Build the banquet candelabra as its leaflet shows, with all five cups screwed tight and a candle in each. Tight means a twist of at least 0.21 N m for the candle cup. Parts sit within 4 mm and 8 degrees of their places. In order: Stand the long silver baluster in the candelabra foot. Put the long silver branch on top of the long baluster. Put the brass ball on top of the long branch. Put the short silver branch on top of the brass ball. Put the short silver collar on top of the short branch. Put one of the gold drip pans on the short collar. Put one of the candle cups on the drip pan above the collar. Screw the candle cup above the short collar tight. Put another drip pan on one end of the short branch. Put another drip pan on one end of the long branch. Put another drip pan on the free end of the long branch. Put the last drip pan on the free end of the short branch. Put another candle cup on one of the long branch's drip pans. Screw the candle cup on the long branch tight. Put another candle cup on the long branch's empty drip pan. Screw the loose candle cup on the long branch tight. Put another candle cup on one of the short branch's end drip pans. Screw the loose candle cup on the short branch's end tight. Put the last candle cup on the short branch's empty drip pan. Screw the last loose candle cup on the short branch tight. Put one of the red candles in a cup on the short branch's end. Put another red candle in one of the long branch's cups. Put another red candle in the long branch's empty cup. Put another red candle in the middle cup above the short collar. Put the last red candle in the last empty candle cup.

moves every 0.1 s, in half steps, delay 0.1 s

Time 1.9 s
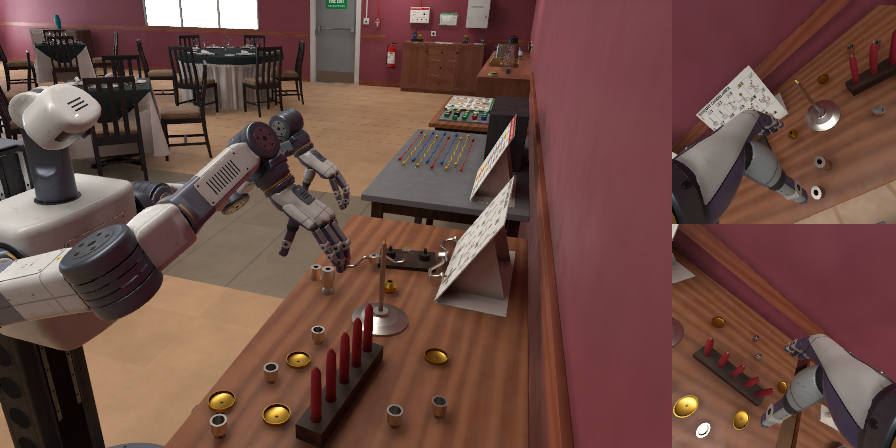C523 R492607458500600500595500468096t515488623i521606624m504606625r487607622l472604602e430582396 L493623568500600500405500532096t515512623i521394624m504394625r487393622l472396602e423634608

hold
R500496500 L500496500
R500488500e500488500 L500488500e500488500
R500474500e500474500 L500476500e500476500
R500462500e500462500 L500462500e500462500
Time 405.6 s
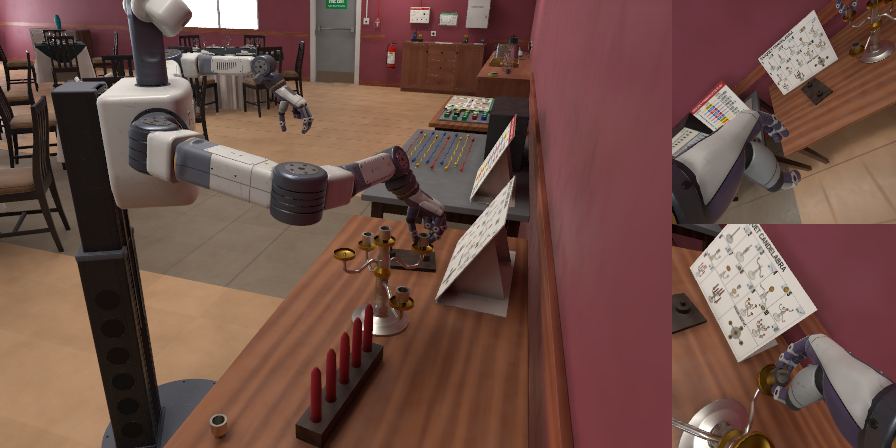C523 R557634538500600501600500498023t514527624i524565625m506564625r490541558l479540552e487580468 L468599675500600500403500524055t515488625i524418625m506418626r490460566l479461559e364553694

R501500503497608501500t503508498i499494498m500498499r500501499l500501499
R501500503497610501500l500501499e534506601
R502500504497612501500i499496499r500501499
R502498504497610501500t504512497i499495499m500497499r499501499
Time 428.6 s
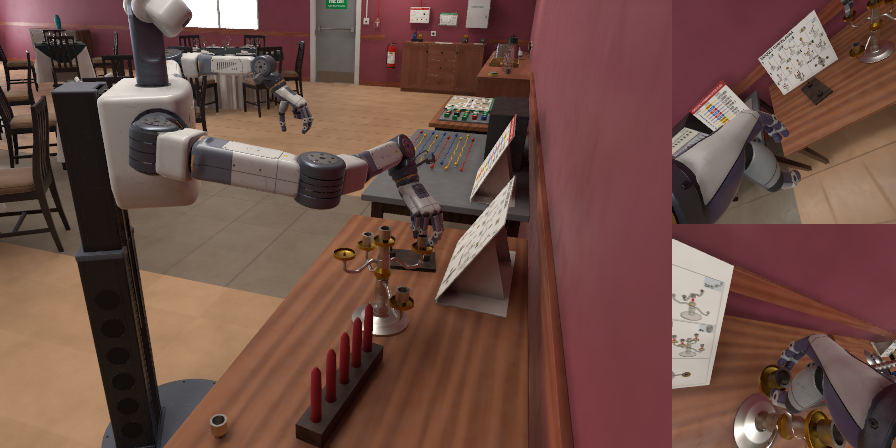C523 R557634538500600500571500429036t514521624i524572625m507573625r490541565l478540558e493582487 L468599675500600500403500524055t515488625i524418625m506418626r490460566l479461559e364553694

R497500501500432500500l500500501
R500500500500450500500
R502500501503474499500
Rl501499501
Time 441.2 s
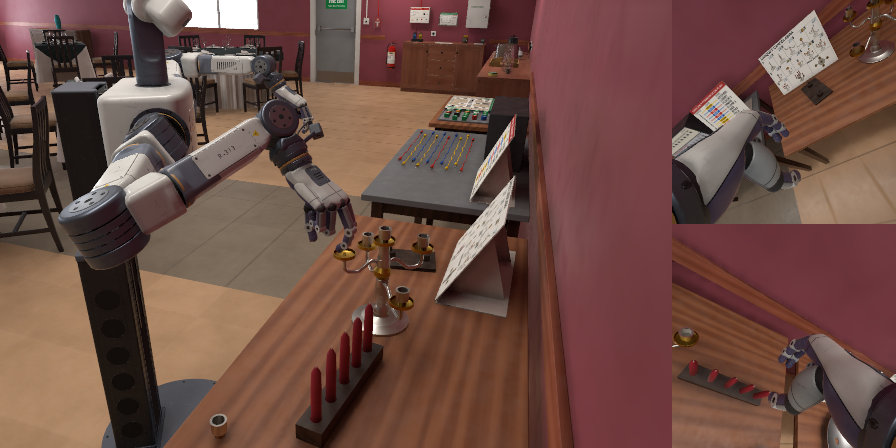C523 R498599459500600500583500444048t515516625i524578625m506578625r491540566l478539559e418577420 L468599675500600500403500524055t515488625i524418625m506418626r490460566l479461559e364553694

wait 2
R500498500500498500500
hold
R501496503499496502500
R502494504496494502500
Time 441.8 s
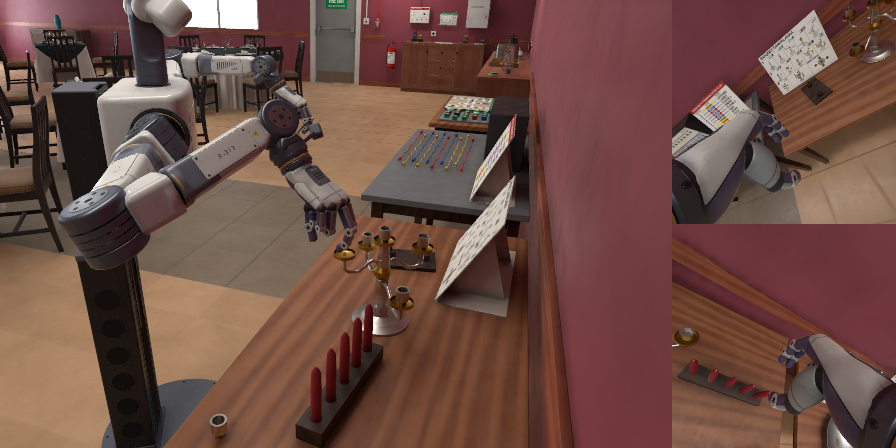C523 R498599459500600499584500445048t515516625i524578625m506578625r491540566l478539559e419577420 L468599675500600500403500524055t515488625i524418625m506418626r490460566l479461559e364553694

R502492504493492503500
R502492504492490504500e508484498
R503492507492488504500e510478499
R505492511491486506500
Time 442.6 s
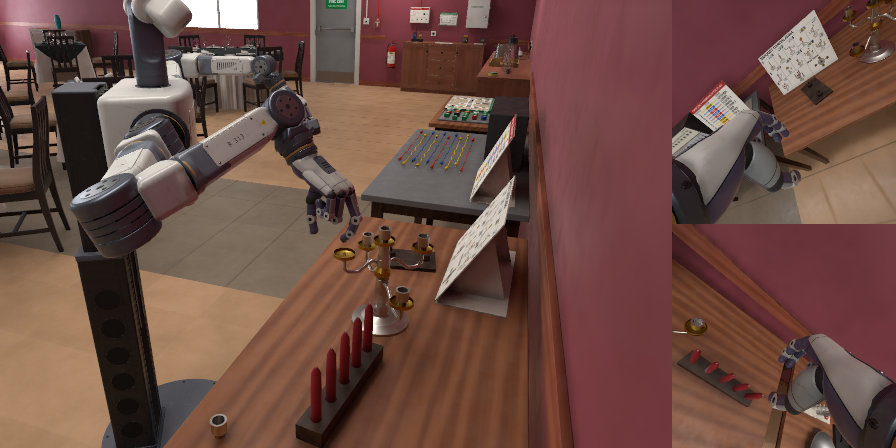C523 R500595463494599488592501462048t515516625i524578625m506578625r491540566l478539559e425571420 L468599675500600500403500524055t515488625i524418625m506418626r490460566l479461559e364553694

R508490524491476511500
R508494527491474511500
R509496530492472509500
R508496534492468509500e532494507
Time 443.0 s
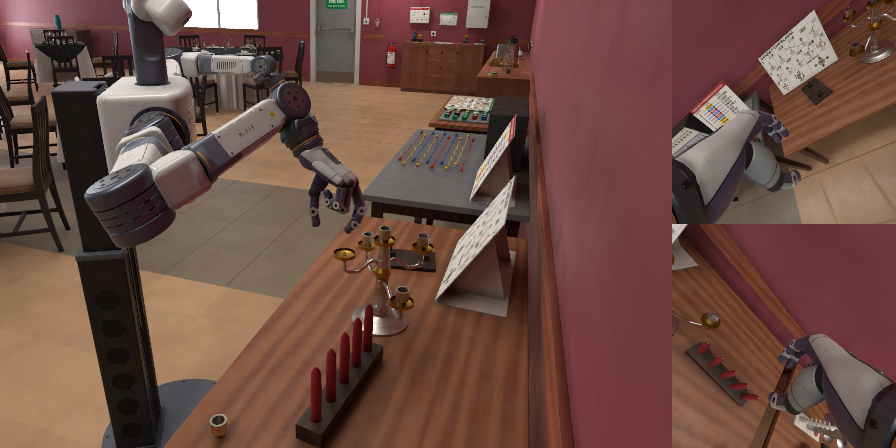C523 R501594467490597479598505479048t515516625i524578625m506578625r491540566l478539559e431568422 L468599675500600500403500524055t515488625i524418625m506418626r490460566l479461559e364552694

R509498537492468512500e537502510 Le499508502
R507500540494466513500e540508512 Le499506502
R506504542497464512500e538514511 Le499500502
R505508544498462511500e536516512
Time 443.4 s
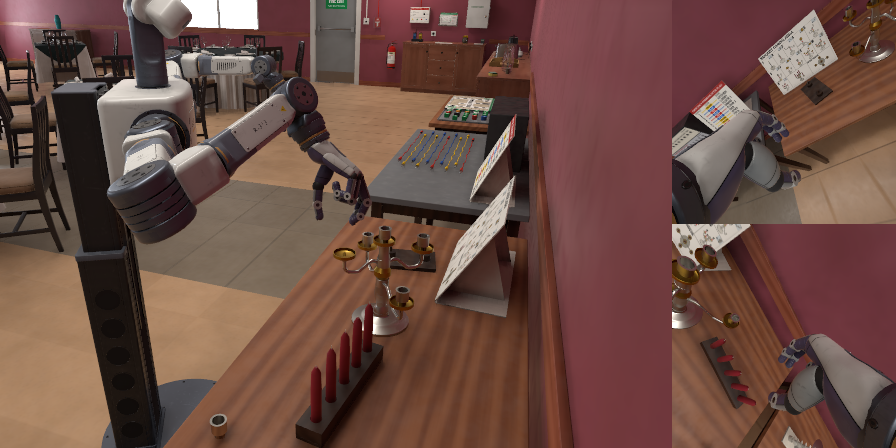C523 R503593475488595472599513502048t515516625i524578625m506578625r491540566l478539559e438569424 L468599675500600500403500524055t515488625i524418625m506418626r490460566l479461559e364553694

R505510544499462512500e536524514 Le498492499
R503510543502462511500e535530516
R501516542504462512500e531536515
R498516539505462511500e528544516
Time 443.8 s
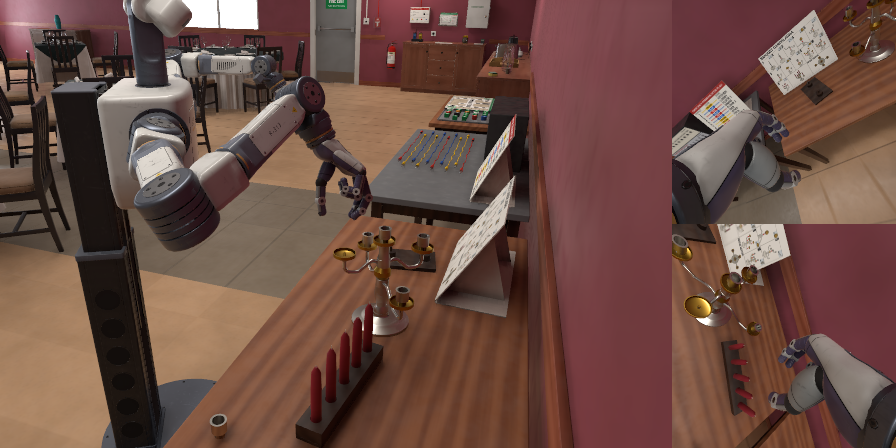C523 R503596484489594469593521529048t515516625i524578625m506578625r491540566l478539559e446575427 L468599675500600500403500524055t515488625i524418625m506418626r490460566l479461559e364554694

R497518537508464513500e523546515
R495522533511464512500e518552517
R494522527512466511500e510556514
R491524521514466507500e502562516
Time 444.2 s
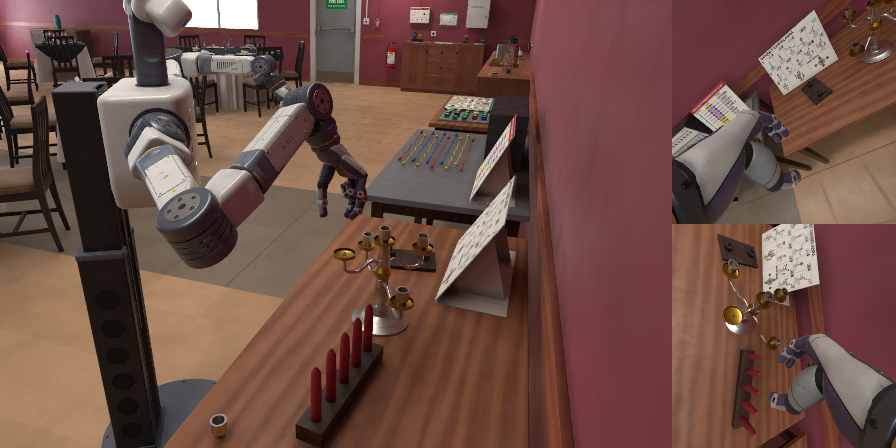C523 R502600492489595472580525554048t515516625i524578625m506578625r491540566l478539559e450586430 L468599675500600500403500524055t515488625i524418625m506418626r490460566l479461559e364553694

R489524512516470508500e494562513
R487526506517472507500e489566517
R487528498518474505500e480568516
R486530493518478505500e471566512
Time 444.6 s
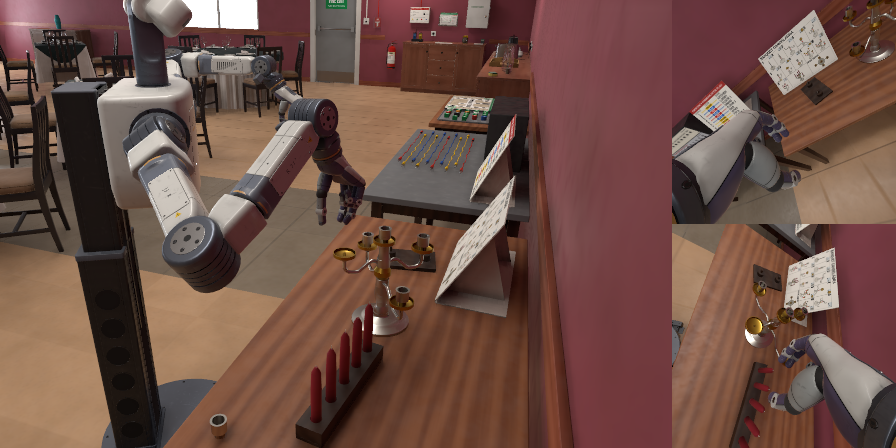C523 R500605494489598481565521573048t515516625i524578625m506578625r491540566l478539559e447599433 L468599675500600500403500524055t515488625i524418625m506418626r490460566l479461559e364552694

R484532485519482503500e463562512
R481532475519484503500e455560511
R478534468519486503500e447558511
R475534462517490499500e441552509
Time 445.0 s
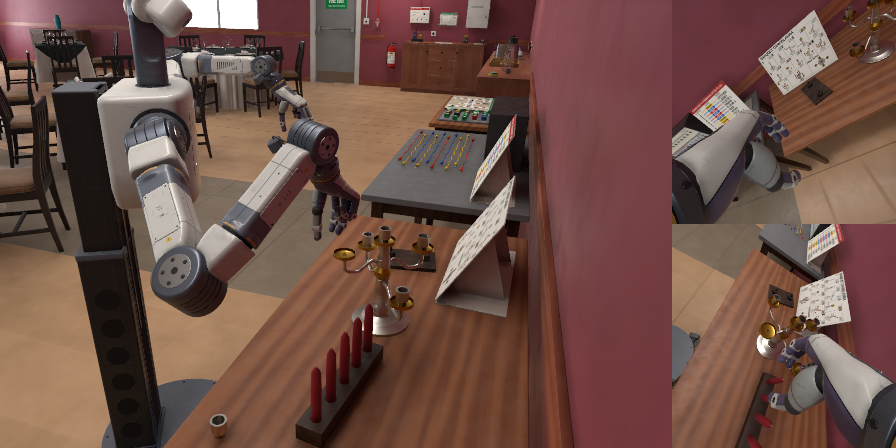C523 R496612491489599494554511583048t515516625i524578625m506578625r491540566l478539559e438612436 L468599675500600500403500524055t515488625i524418625m506418626r490460566l479461559e364553694

R472536455516494498500e434546509
R469536448514496500500e429538506
R464536445513498499500e426532506
R459534442511500498500e423526507
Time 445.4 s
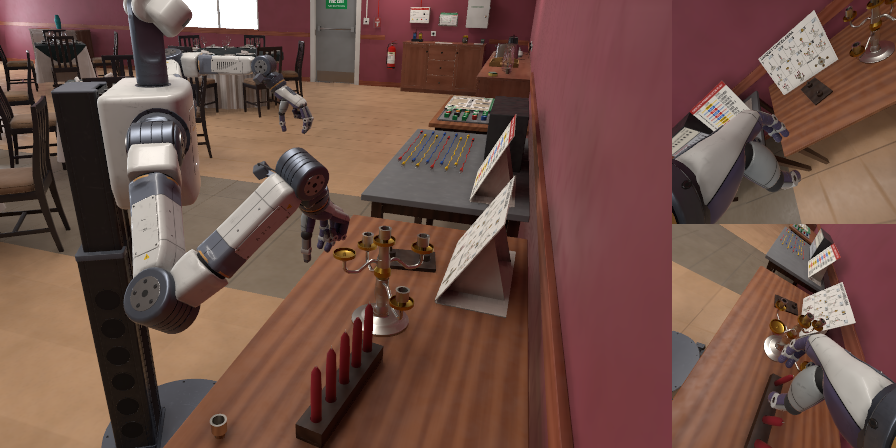C523 R490619482490599505551501586048t515516625i524578625m506578625r491540566l478539559e423621437 L468599675500600500403500524055t515488625i524418625m506418626r490460566l479461559e364553694

R456532440507502497500e421520507
R454528436505504496500e422510506
R449526435504506498500e422506506
R447522436501506498500e425500505
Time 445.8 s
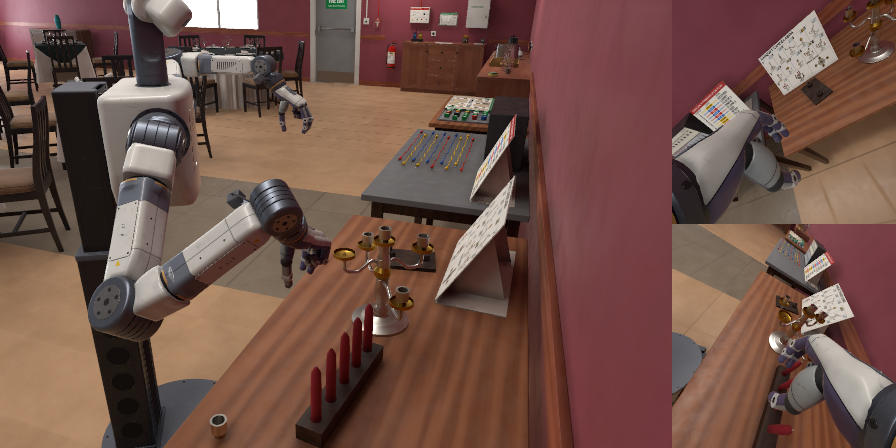C523 R481625469493599512552494585048t515516625i524578625m506578625r491540566l478539559e406625439 L468599675500600500403500524055t515488625i524418625m506418626r490460566l479461559e364553694

R445518437499506497500e426494506
R444514439498506496500e429490506
R445510442495506497500e432486505
R445506445494506498500e436482506
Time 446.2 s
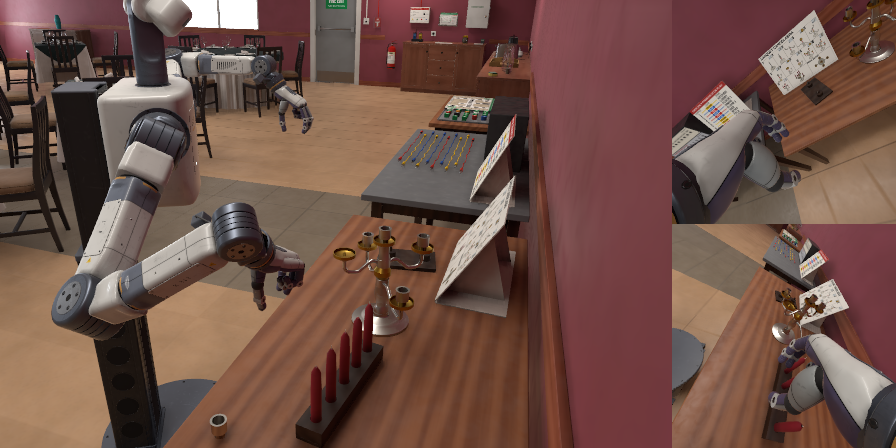C523 R470629456496599512556492582048t515516625i524578625m506578625r491540566l478539559e391623441 L468599675500600500403500524055t515488625i524418625m506418626r490460566l479461559e364553694

R448502449494506498500e441480506
R450498452494506498500e446480505
R454496457492506497500e452480507
R458496462492504497500e458480506
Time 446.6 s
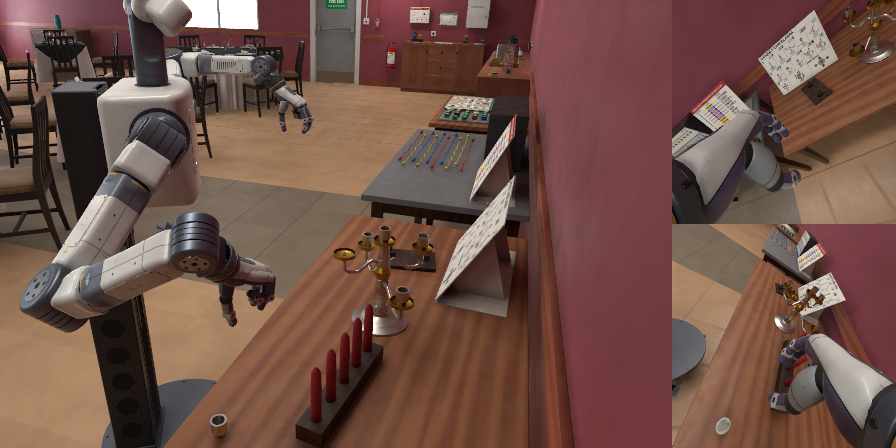C523 R459629445498600507560495580048t515516625i524578625m506578625r491540566l478539559e379619442 L468599675500600500403500524055t515488625i524418625m506418626r490460566l479461559e364552694

R462494467493504500500e463480505
R467492471493504500500e469482503
R471492476e473484504
R476494482496502499500e479486503
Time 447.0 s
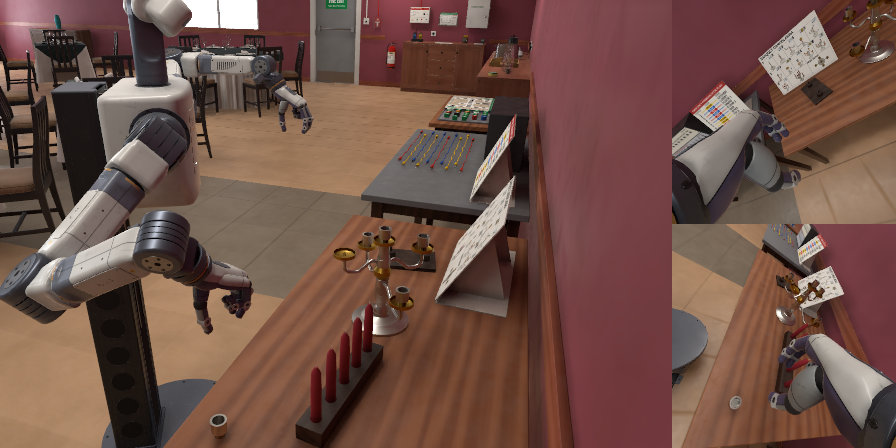C523 R451628438500600502562498578048t515516625i524578625m506578625r491540566l478539559e372615443 L468599675500600500403500524055t515488625i524418625m506418626r490460566l479461559e364553694

R483496486e484490502
R489498491497500501500
hold
R498500499
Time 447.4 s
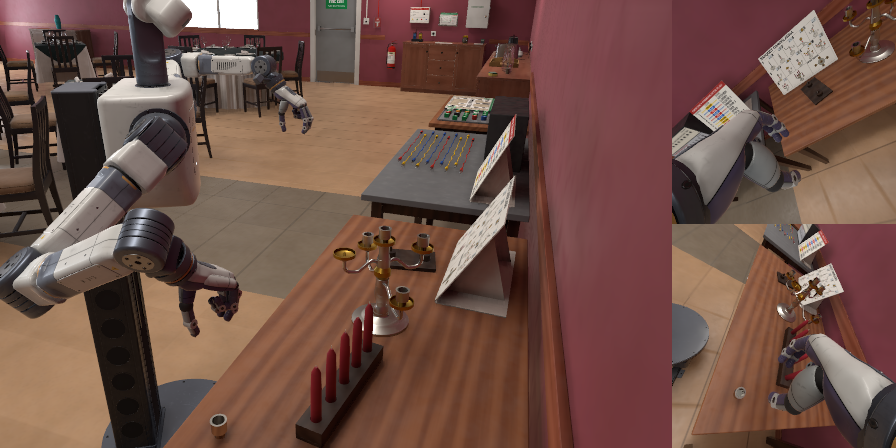C523 R448627435500600500562500578048t515516625i524578625m506578625r491540566l478539559e370614443 L468599675500600500403500524055t515488625i524418625m506418626r490460566l479461559e364553694

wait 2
R500498500
R500502500
R500522500
R500548500t500495500i500505500m500505500
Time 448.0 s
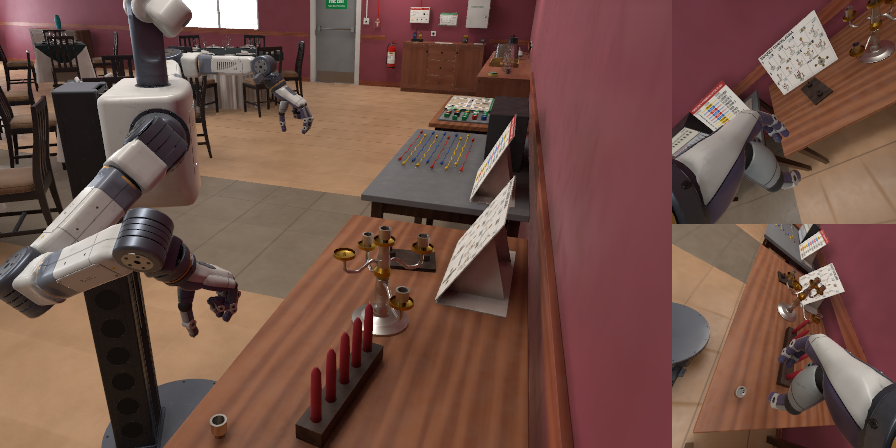C523 R448629435500600500562500578048t515516625i524578625m506578625r491540566l478539559e370615444 L468599675500600500403500524055t515488625i524418625m506418626r490460566l479461559e364553694

R501572498
R500590500498502499500
R500606500
R500612500
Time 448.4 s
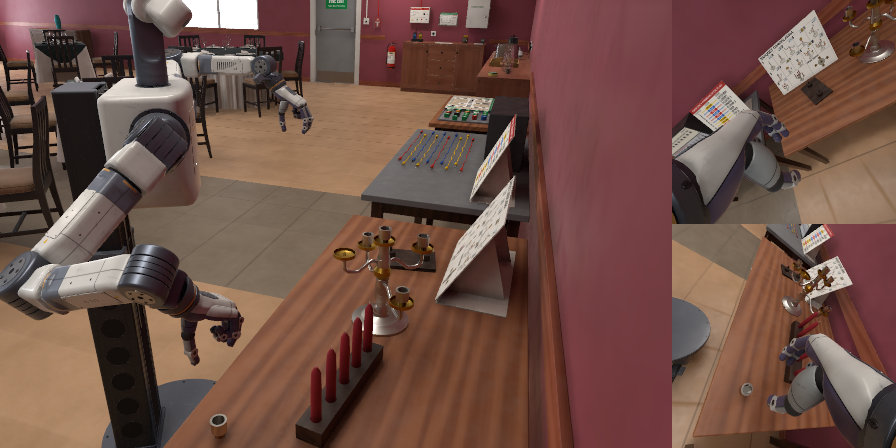C523 R448647435500600500563500578057t515511625i524583625m506583625r491540566l478539559e367620450 L468599675500600500403500524055t515488625i524418625m506418626r490460566l479461559e364553694

R500612500
R500610500
R500596500
R500580500
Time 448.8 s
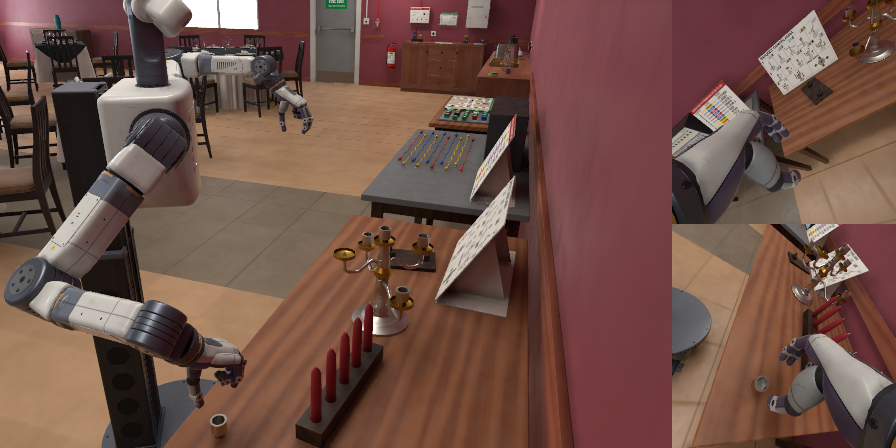C523 R448669435500600500563500578057t515511625i524583625m506583625r491540566l478539559e368626457 L468599675500600500403500524055t515488625i524418625m506418626r490460566l479461559e364553694

R501558498
R500540500
R500520500
hold
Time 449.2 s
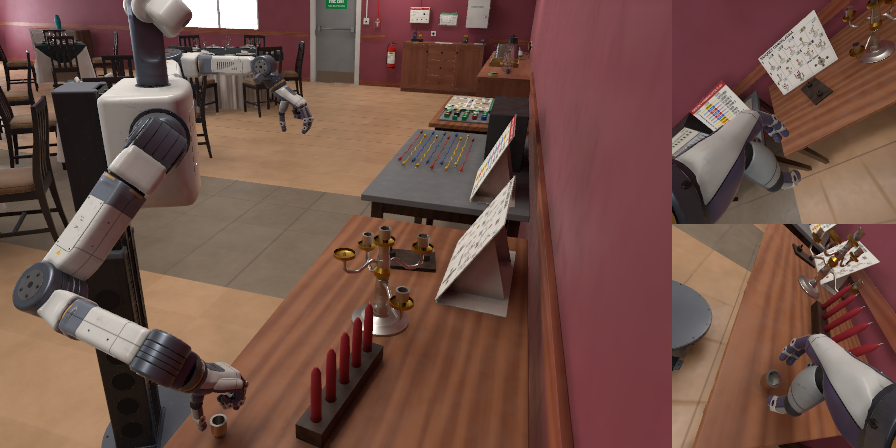C523 R448679435500600500563500578057t515511625i524583625m506583625r491540566l478539559e369629458 L468599675500600500403500524055t515488625i524418625m506418626r490460566l479461559e364553694

hold
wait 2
R500510500
R499522502
R499526502
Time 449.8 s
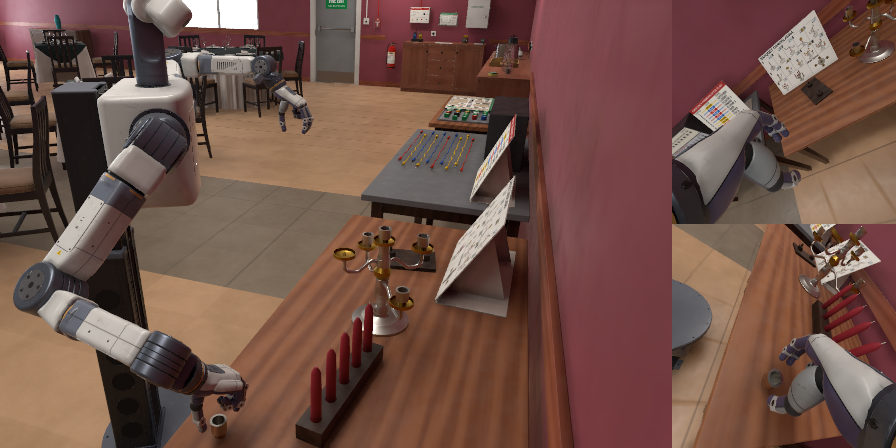C523 R448680435500600500563500578057t515511625i524583625m506583625r491540566l478539559e369629459 L468599675500600500403500524055t515488625i524418625m506418626r490460566l479461559e364553694

R500524500
R500514500
hold
hold
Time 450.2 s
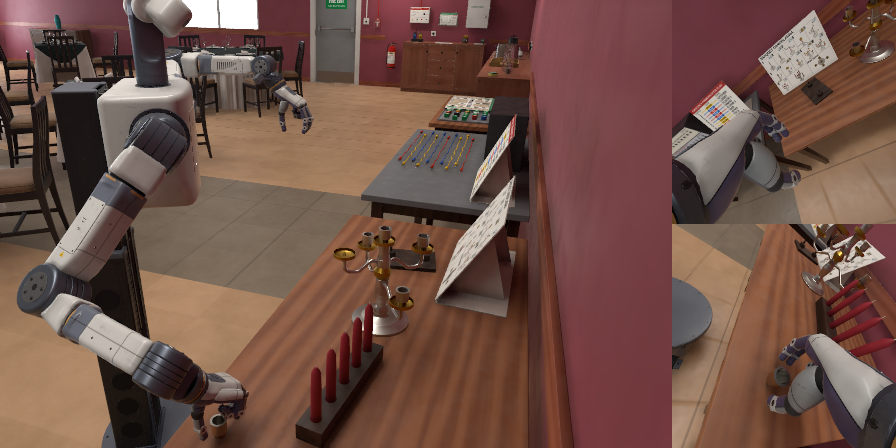C523 R448684435500600500563500578057t515511625i524583625m506583625r491540566l478539559e369630460 L468599675500600500403500524055t515488625i524418625m506418626r490460566l479461559e364553694

Rt500506500i500495500m500495500
R500502500
Ri500495500m500495500
Rt500504500i500495500m500495500
Rt500504500i500495500m500495500
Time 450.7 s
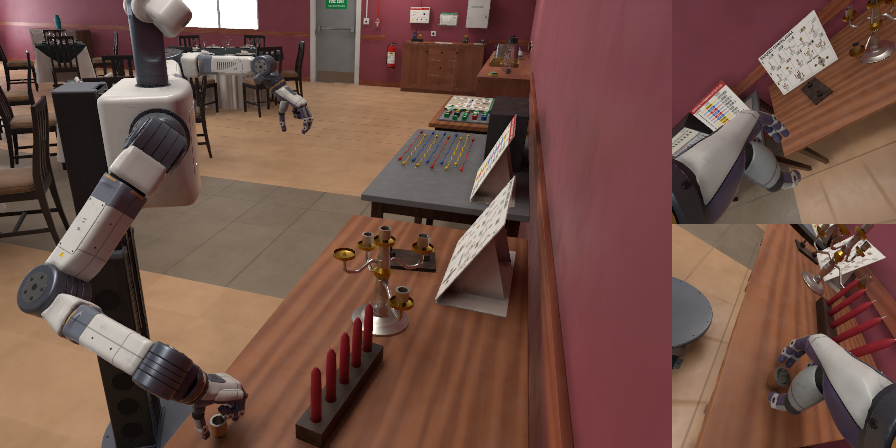C523 R448684435500600500563500578046t515516625i524578625m506578625r491540566l478539559e369630460 L468599675500600500403500524055t515488625i524418625m506418626r490460566l479461559e364553694

Rt500504500i500495500m500495500
Rt500505500i500495500m500495500
Rt500505500i500496500m500495500
Rt500505500i500495500m500495500
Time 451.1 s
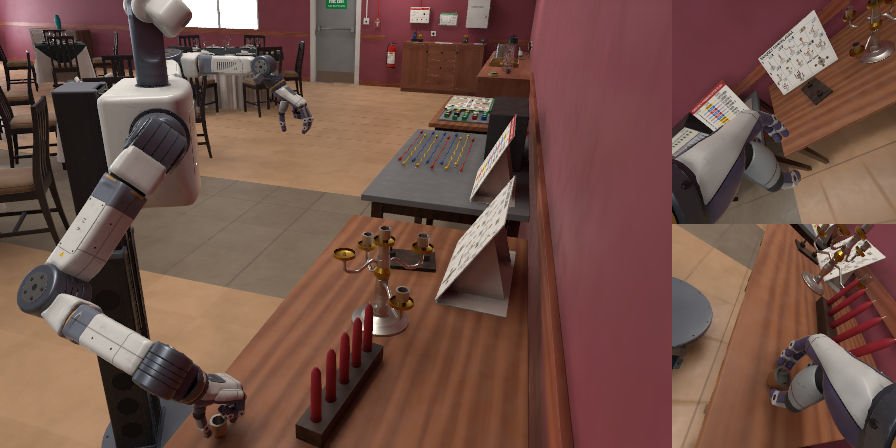C523 R448684435500600500563500578035t515521625i524571625m506571625r491540566l478539559e369630460 L468599675500600500403500524055t515488625i524418625m506418626r490460566l479461559e364553694

Rt500505500i500495500m500495500
Rt500506500i500495500m500495500
Rt500506500i500495500m500495500
Rt500501500i499500500m500494500
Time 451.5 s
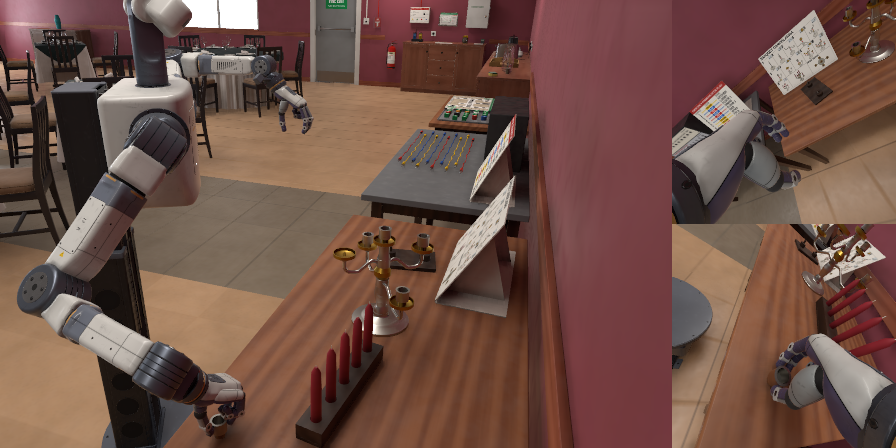C523 R448684435500600500563500578025t515526625i524566625m506565626r491540566l478539559e369630460 L468599675500600500403500524055t515488625i524418625m506418626r490460566l479461559e364553694

Rt501508498i499497499m500497499r500500499
Rt501515496i499494498m500495497r500500497l500500498
Rt501518495i499493498m500494497l501500497
Rm500493497r500500497
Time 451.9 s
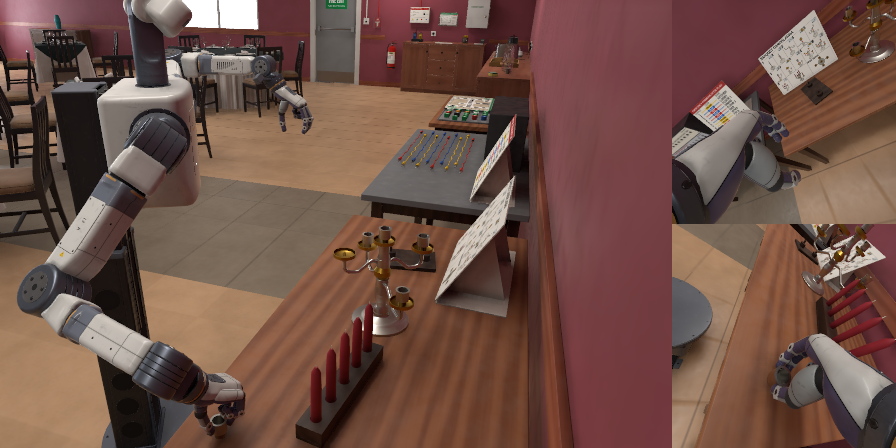C523 R448684435500600500563500578023t515528625i524565625m506565626r491540564l479539558e369630460 L468599675500600500403500524055t515488625i524418625m506418626r490460566l479461559e364553694

Rt502517495i499492498m499492497r500500497l501501497
Ri499491498
Rt502517495m499491497r500500497l500500498
Rr499500497l500500498
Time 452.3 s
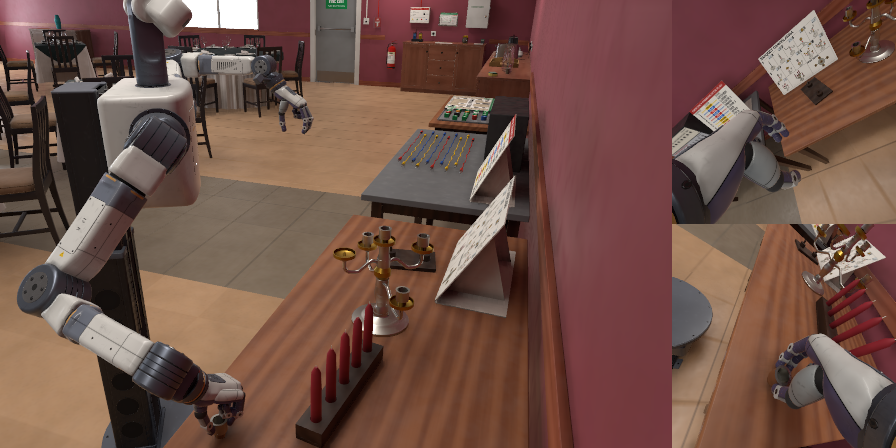C523 R448684435500600500563500578022t515528624i524565626m506564625r491540561l479540555e369630460 L468599675500600500403500524055t515488625i524418625m506418626r490460566l479461559e364553694

R500498500t502518495l500500498
R500490500i498490497m500491496r500501498l500501498
R498482499r500501498l500501498
R500474500
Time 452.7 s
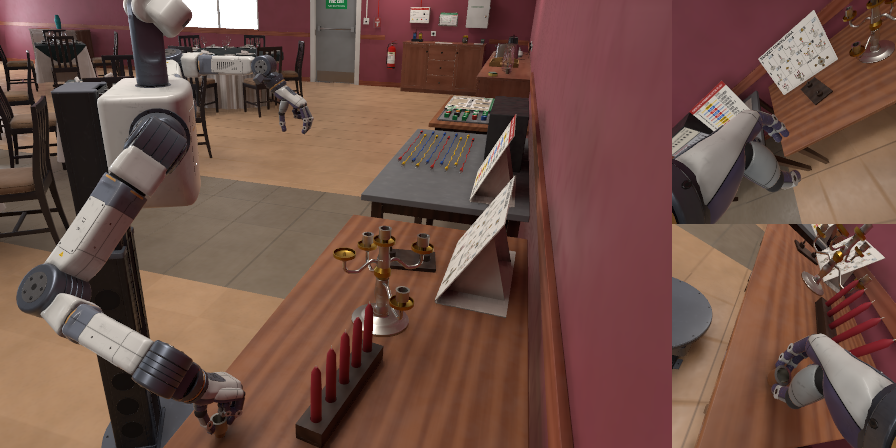C523 R448682435500600500563500578022t515528625i524565625m506564625r490540558l479541552e369630459 L468599675500600500403500524055t515488625i524418625m506418626r490460566l479461559e364553694

R500472500
R500482500r500502499l500501499
hold
hold
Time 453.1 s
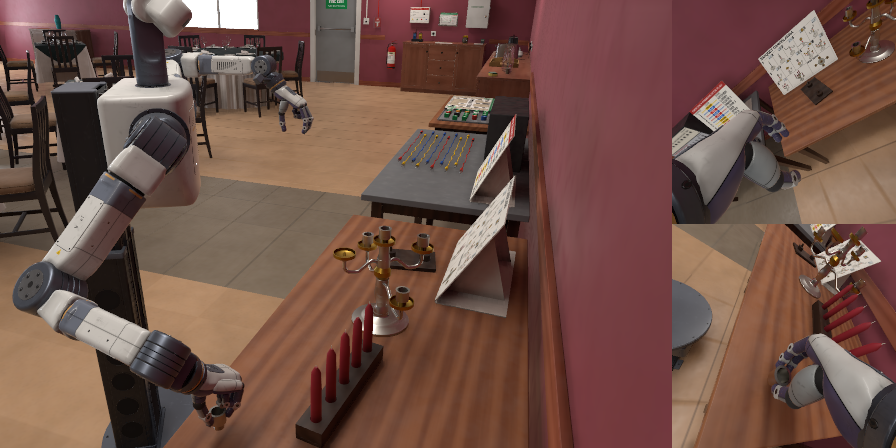C523 R448679435500600500563500578022t515528625i524565625m506564625r490542556l478542551e368629459 L468599675500600500403500524055t515488625i524418625m506418626r490460566l479461559e364553694

R502484504500496500500
R504466508500494500500
R511450517500492500500
R519442529502488501500
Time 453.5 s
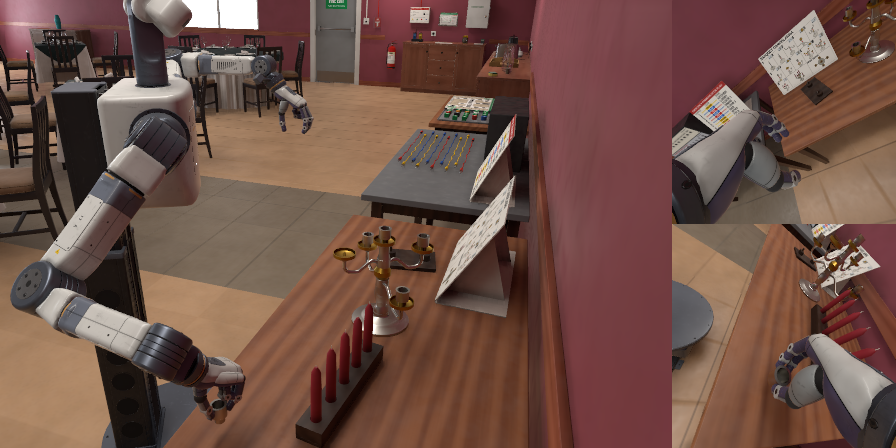C523 R449673437500600499560500580022t515528625i524565625m506564625r490542556l478542551e368627457 L468599675500600500403500524055t515488625i524418625m506418626r490460566l479461559e364553694

R531432547502484501500
R540430560500480500500
R546430569500474500500
R548434573500470500500
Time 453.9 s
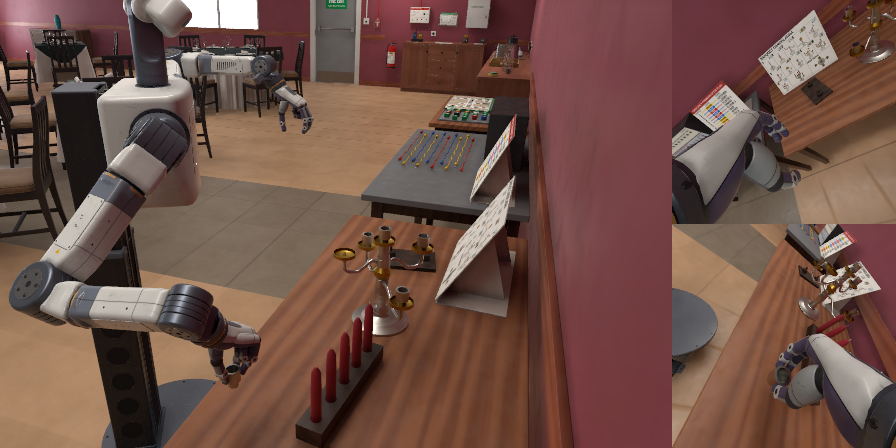C523 R456658448500600499548500588022t515528625i524565625m506564625r490542556l478542551e373625451 L468599675500600500403500524055t515488625i524418625m506418626r490460566l479461559e364553694

R550440576500466500500
R550444576502464501500
R548450573502462501500
R546454569503460499500
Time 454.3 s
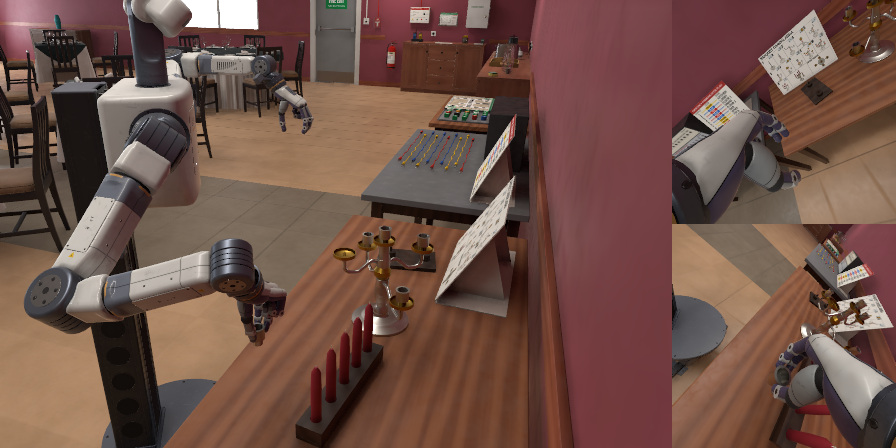C523 R466647464500600499524501597022t515528625i524565625m506564625r490542556l478542551e388622441 L468599675500600500403500524055t515488625i524418625m506418626r490460566l479461559e364553694

R542460566501462498500
R543462565501462498500
R542464564502462501500
R542464564502462501500
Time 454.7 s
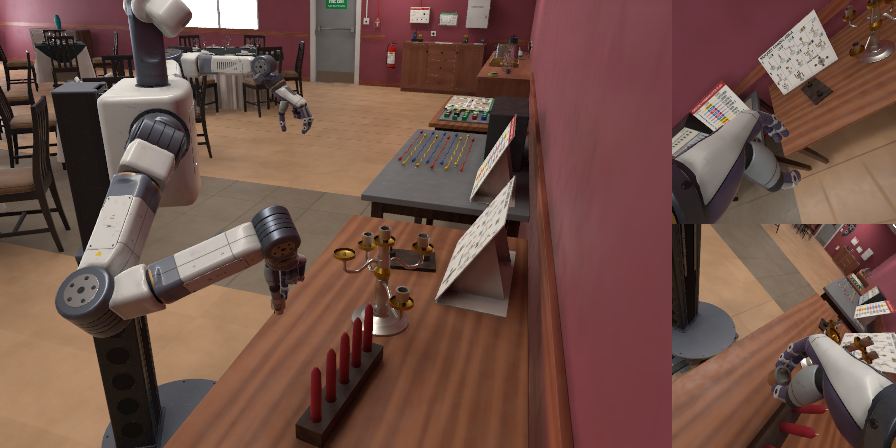C523 R475639478500600499495501600022t515528625i524565625m506564625r490542556l478542551e407615432 L468599675500600500403500524055t515488625i524418625m506418626r490460566l479461559e364553694

R544464568501462498500
R544466568501464498500
R541468561503468499500e600454497
R539472557503472499500e593486519
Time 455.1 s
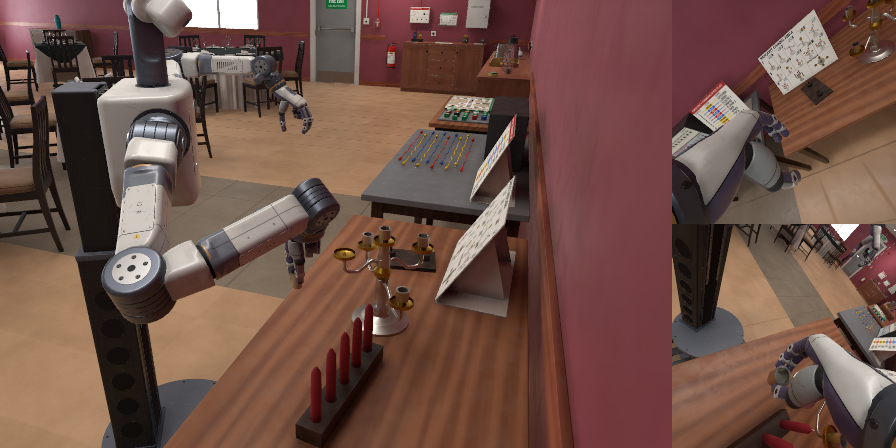C523 R484632491500600499469501595022t515528625i524565625m506564625r490542556l478542551e429603428 L468599675500600500403500524055t515488625i524418625m506418626r490460566l479461559e364553694

R539474557503474499500e593526545
R545472566500472500500e603544566
R552468578500470500500t501518495r499501500e613530575
R555466587501472498500e612496570
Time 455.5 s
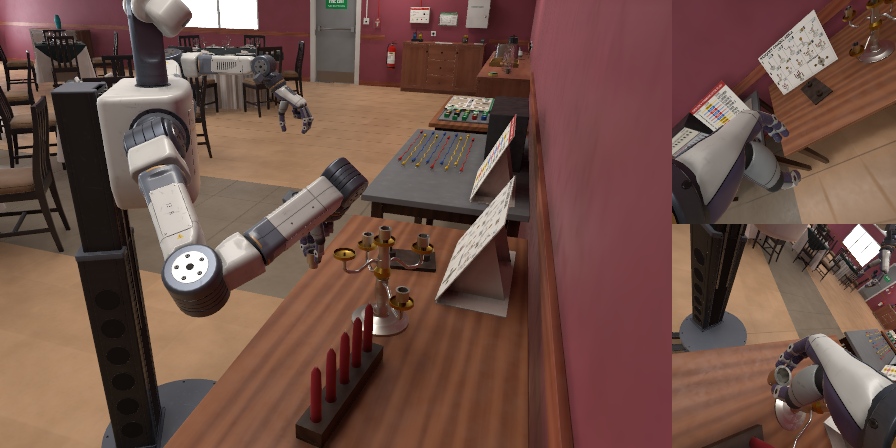C523 R493626505500600500451500587022t515528625i524565625m506564625r490543556l478542551e451609440 L468599675500600500403500524055t515488625i524418625m506418626r490460566l479461559e364553694

R556468590501474498500e604472564
R552476580501480498500e588464559
R546484571501484498500e573464553
R537494556501490498500e552470541
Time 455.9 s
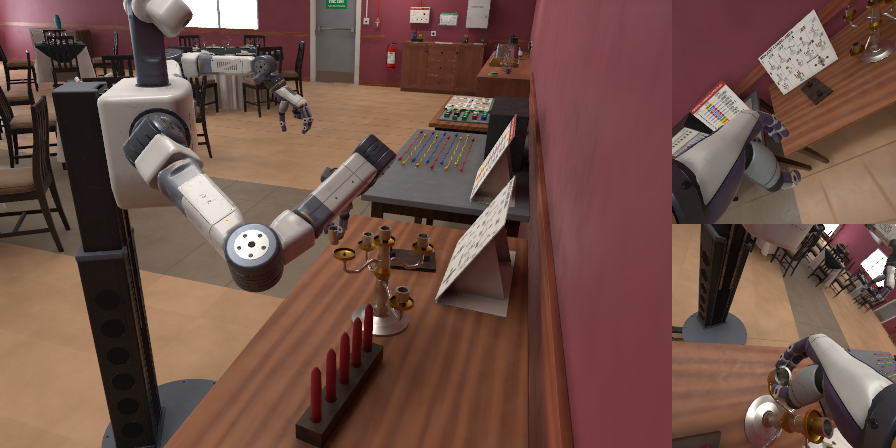C523 R504621522500600500438500578022t515528625i524565625m506564625r490543556l478542551e470603453 L468599675500600500403500524055t515488625i524418625m506418626r490460566l479461559e364553694

R527504542501492498500e536482533
R516516523
R506522509
R500514500500500500500
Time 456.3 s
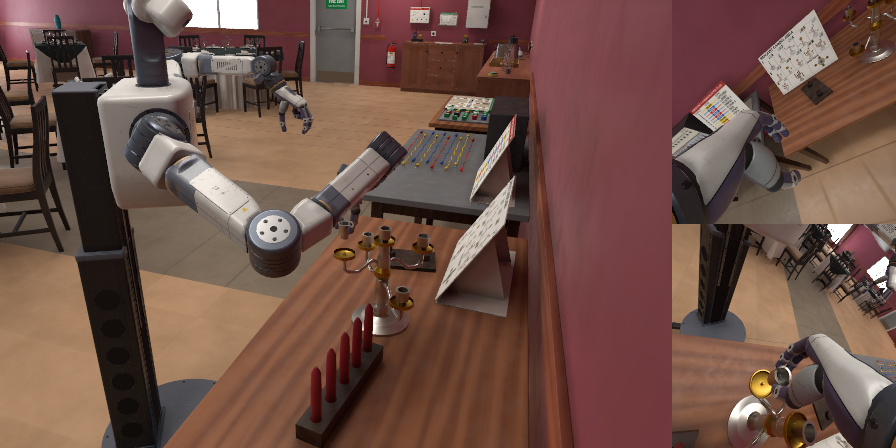C523 R508623528500600500435500576022t515528625i524565625m506564625r490543556l478542551e474602458 L468599675500600500403500524055t515488625i524418625m506418626r490460566l479461559e364553694

R498506499
hold
hold
hold
R500512500
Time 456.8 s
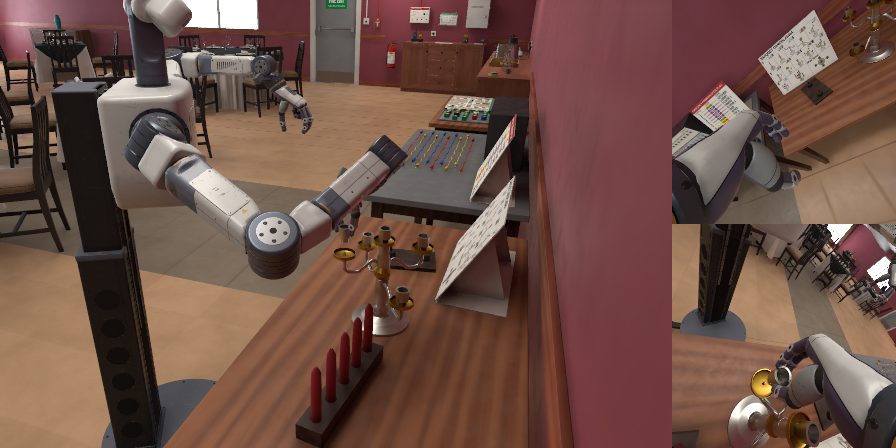C523 R508624528500600500435500576022t515528625i524565625m506564625r490543556l478542551e474602458 L468599675500600500403500524055t515488625i524418625m506418626r490460566l479461559e364553694

R499526502
R499534502
R502532501
R500526500
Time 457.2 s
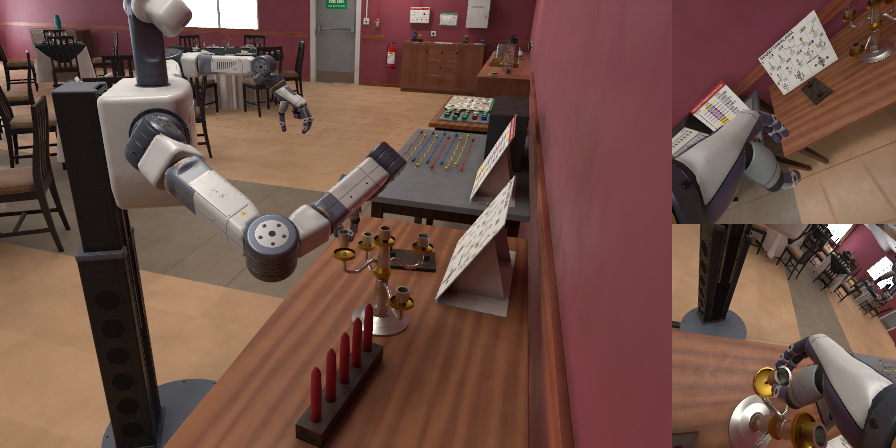C523 R508630528500600500435500576022t515528625i524565625m506564625r490543556l478542551e473604458 L468599675500600500403500524055t515488625i524418625m506418626r490460566l479461559e364553694

R500518500
R500512500
R500510500
Rt500518495i498490497m501492497
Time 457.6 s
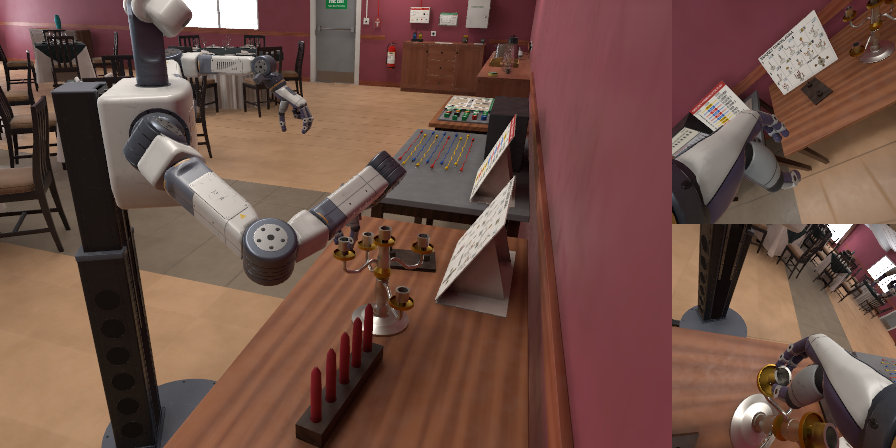C523 R508633528500600500435500576022t515528625i524565625m506564625r490543556l478542551e472605458 L468599675500600500403500524055t515488625i524418625m506418626r490460566l479461559e364553694

hold
hold
R498502499500522500500
R498502499500548500500
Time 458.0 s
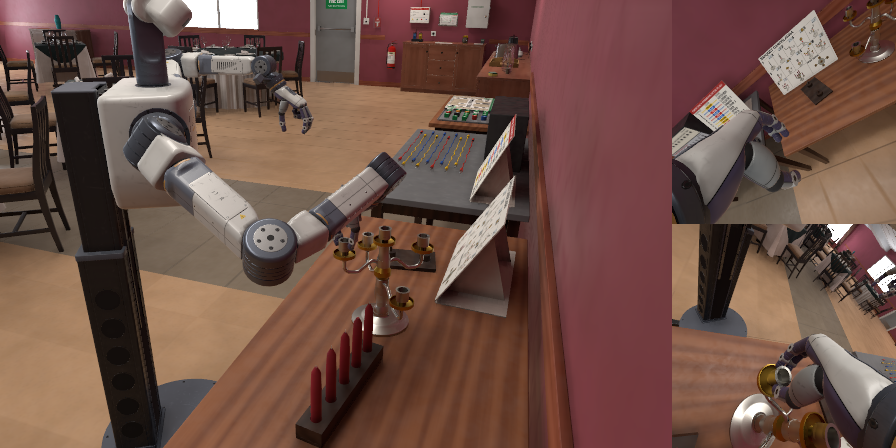C523 R508634528500600500436500577022t513528625i524564625m507564625r490543556l478542551e471606456 L468599675500600500403500524055t515488625i524418625m506418626r490460566l479461559e364553694

R498502499500578500500t503519494
R500502500500600500500
R501502498500610500500
R501502498501612498500t505519495
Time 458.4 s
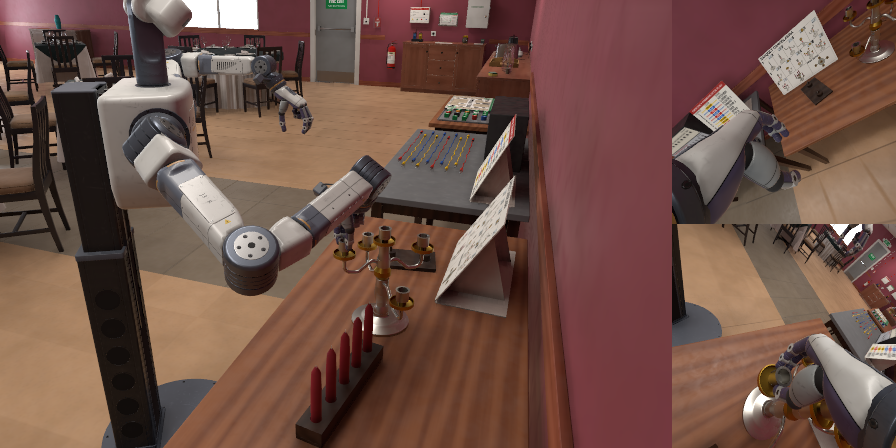C523 R508634528500600499490501599022t512528624i524564625m507565625r490543556l478542551e460605445 L468599675500600500403500524055t515488625i524418625m506418626r490460566l479461559e364553694

R500502500501610498500e453494462
R500502500501606498500
R500502500501604498500
R500502500501608498500
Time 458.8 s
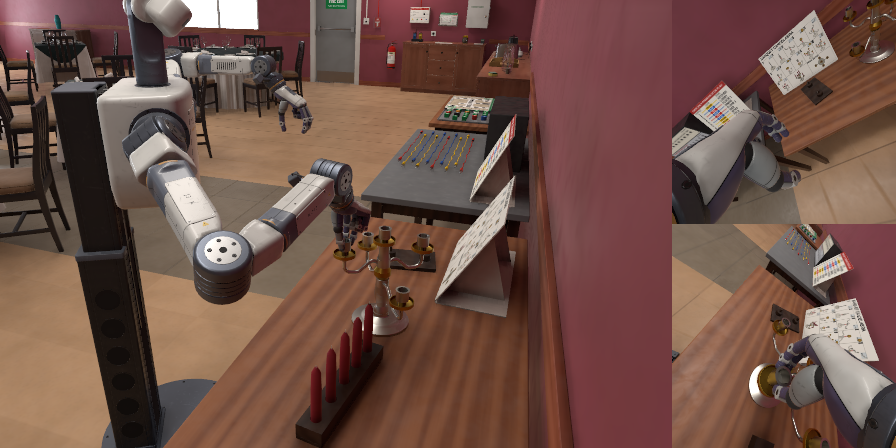C523 R508634528500600499562501579022t513528624i524564625m507565625r490543556l478542551e454605440 L468599675500600500403500524055t515488625i524418625m506418626r490460566l479461559e364553694

R500502500500610500500t505518495m499491497
R500502500500612500500
R502500501500598500500
R499500502500576500500
